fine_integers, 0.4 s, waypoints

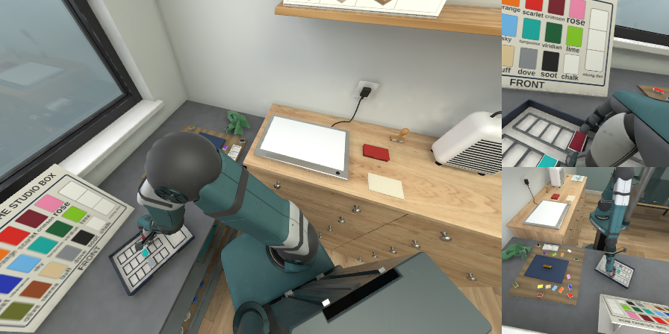R 308 464 27, -21 46 -86, 91 41 0, 19, tips 15 22 124, 16 69 126, 7 44 67. Base. Camera 7 146 710, 54 -22 -81, -37 -93 0
30774,46364,2654,-14503,-22397,-3918,1937,1467,2186,12448,1583,6870,12568,664,4376,6745,0,0,0

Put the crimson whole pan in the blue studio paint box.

30384,46249,3967,-14513,-22499,-3550,2122,1467,2199,12449,1496,7375,12545,662,4376,6756,5,1,-2
